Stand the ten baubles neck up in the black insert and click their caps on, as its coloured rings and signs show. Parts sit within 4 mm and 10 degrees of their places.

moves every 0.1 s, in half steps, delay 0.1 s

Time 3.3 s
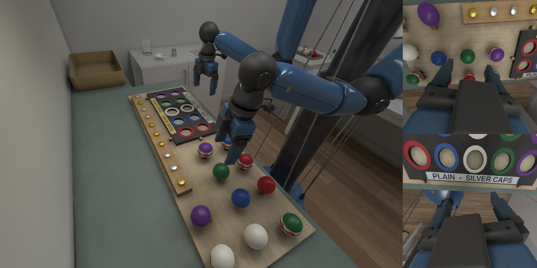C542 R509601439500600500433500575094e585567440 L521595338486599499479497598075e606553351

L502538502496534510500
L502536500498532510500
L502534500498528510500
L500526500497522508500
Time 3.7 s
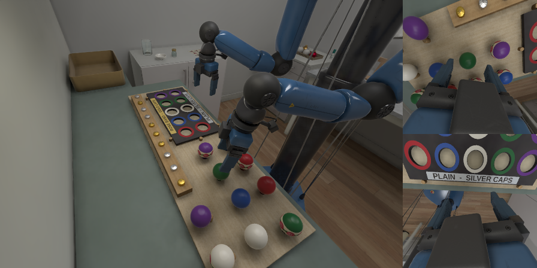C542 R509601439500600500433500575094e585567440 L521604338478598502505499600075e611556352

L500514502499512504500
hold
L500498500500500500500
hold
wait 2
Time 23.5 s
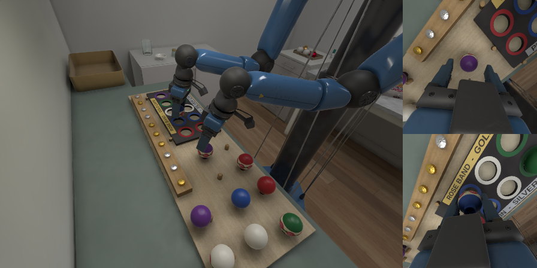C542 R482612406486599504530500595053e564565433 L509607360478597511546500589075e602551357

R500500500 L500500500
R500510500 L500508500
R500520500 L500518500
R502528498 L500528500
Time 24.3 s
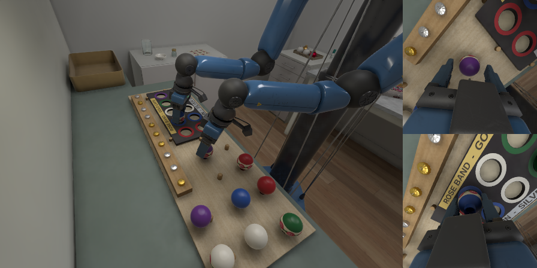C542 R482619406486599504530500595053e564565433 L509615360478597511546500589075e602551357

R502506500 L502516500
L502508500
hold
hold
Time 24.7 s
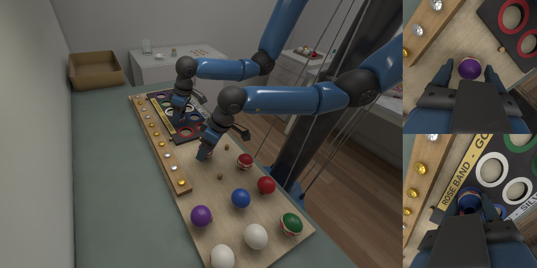C542 R482621406486599504530500595053e564565433 L509619360478597511546500589075e601551357

R500500500500500498522 L500500500500500500472
hold
R500500500500500500500
hold
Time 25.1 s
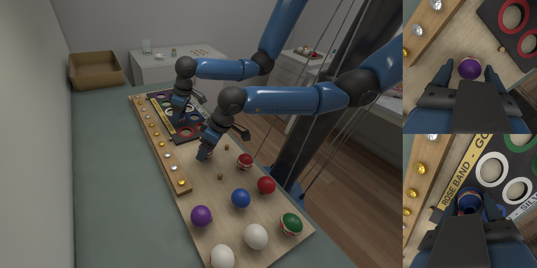C542 R482621406487599504530500595068e564565433 L509619360478597511546500589075e601551357

hold
hold
hold
hold
R500492500 L500492500
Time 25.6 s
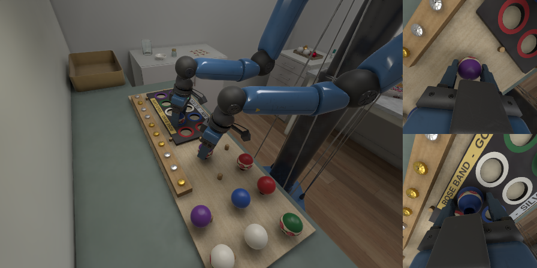C542 R482621406487599504530500595075e564565433 L509619360478597511546500589053e601551357

R500480500 L500480500
R500466500496500499500 L500468500502500500500
R502454500490500496500 L500458502508500503500
R502450498483500491500 L500460502515498507500
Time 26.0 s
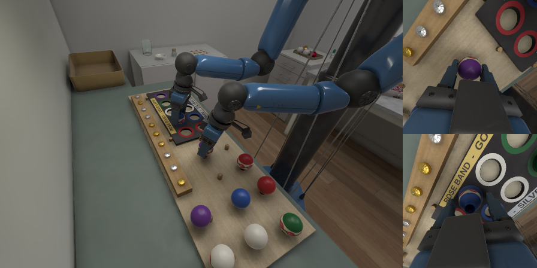C542 R482616406487599503530501595075e564565433 L509615360478597512546500589053e602551357

R505450495476500486500 L500468502525496508500
R508452491471500483500 L500474502531496511500
R510454488469500482500 L500476502532498514500
R515456482468500484500 L500476502534498514500
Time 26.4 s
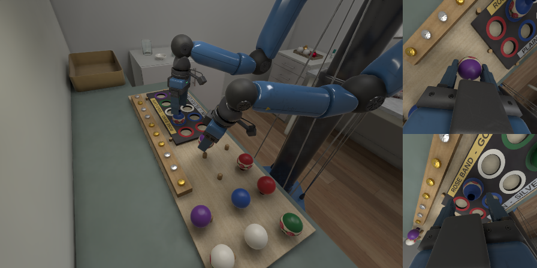C542 R483605405496599486531515594075e561564434 L509607360471592527544487589053e606553354

R522460477468500484500 L500476502534498514500
R527464474469500482500 L500474502532496514500
R527466472469500482500 L502474502532496514500
R529472471469500482500 L502474502532498514500
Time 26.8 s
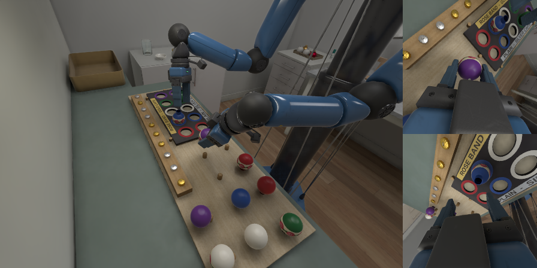C542 R487596400508592462534533588075e558564436 L509602361461578548545470584053e610555350

R532476467469500482500 L500474502532498514500
R532478465469500482500 L502474502532496514500
R532480465468500484500 L504474503532496514500
R534482465468500484500 L503474505532498514500
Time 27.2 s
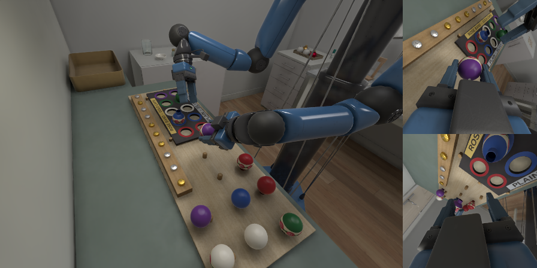C542 R494591393520578441539549578075e560564437 L509596361453560565547455576053e613557347

R534482467468500484500 L504474503532498514500
R532482467469500482500 L506476503532496514500
R531484463469500482500 L506476503534496514500
R531486463468500484500 L509476506534496514500
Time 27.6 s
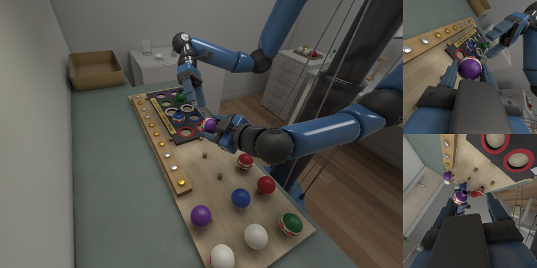C542 R502587385528559424546561565075e563565438 L510590362446537576551442564053e616558345

R531488461468500484500 L511478506532498514500
R529488460469500482500 L513480508532498514500
R527490460469500482500 L514480513532496514500
R525492460468500484500 L511484516532496514500
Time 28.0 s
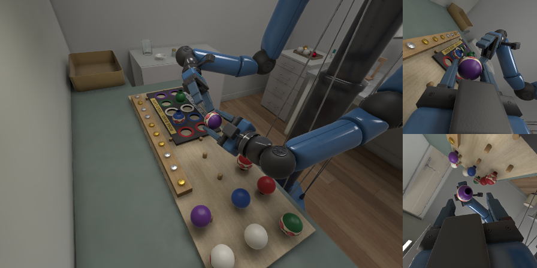C542 R508584376535535413555568549075e567566438 L512585363441511580556434549053e618559345

R525494460468500484500 L505486519532498514500
R521498463476500488500 L499490520527498511500
R515500472 L495496519515498507500
R511500482 L495498515506500503500
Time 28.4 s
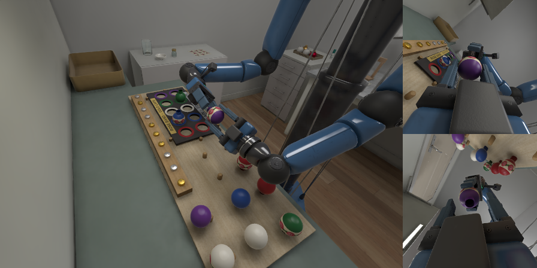C542 R514583368537511408562571533075e569566437 L514582367440486579562429535053e618559346

L497498508502500500500
L500498502
hold
hold
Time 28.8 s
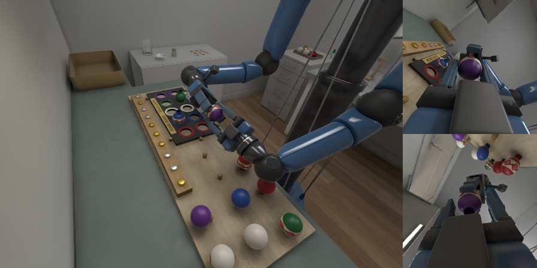C542 R515583365537510408563571533075e570566437 L513582369440483578562429533053e617558347

R500500500500500500472
hold
hold
R500498500
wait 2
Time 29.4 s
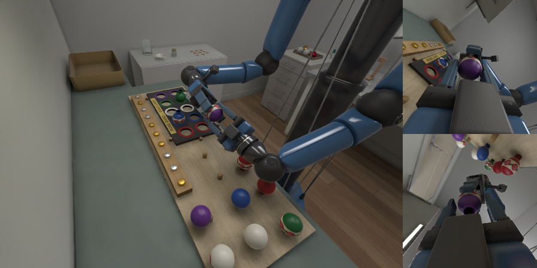C542 R515583365537510408563571533063e570566437 L513582369440483578562429533053e617558347

hold
hold
R502500500500500500493 L500500500500500500522
R502500500500500500504
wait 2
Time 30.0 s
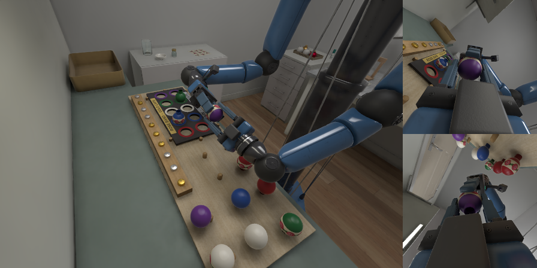C542 R515583365537510408563571533053e570566437 L513582369440483578562429533053e617558347

hold
hold
hold
hold
R497500508 L503498496
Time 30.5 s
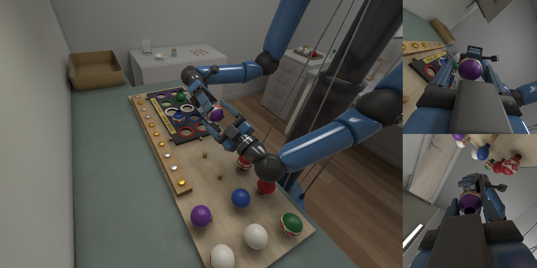C542 R515583365537510408563571533053e571566437 L513582369440483578562429533075e617558347

R491500517 L508498487498500500500
R482500531505502505500 L514500478493500495500
R473500548514504513500 L515502474482498489500
R465502559519506520500 L517504474474498485500
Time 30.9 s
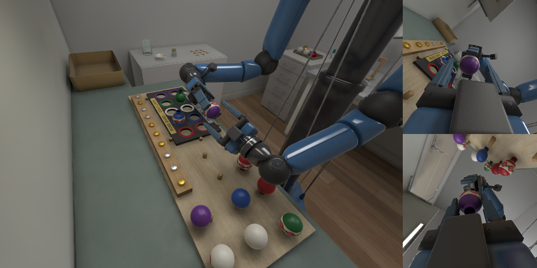C542 R512583370536514408561571534053e570566438 L515582365439489578560429536075e619559346

R460504568523508522500 L521504475472498483500
R457506572525510523500 L522506477473496481500
R453508573526510523500 L522506479474496483500
R451508573529510521500 L521508481474498483500
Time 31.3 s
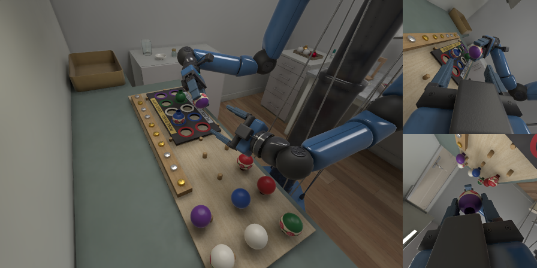C542 R503584386525535410552574543053e568566439 L519584360437513576549431553075e627562348

R449508572529510521500 L523508482472498483500
R449510572529510519500 L525510482472498483500
R449510574529510517500 L525510484472498483500
R448508576532510516500 L527512486472498483500
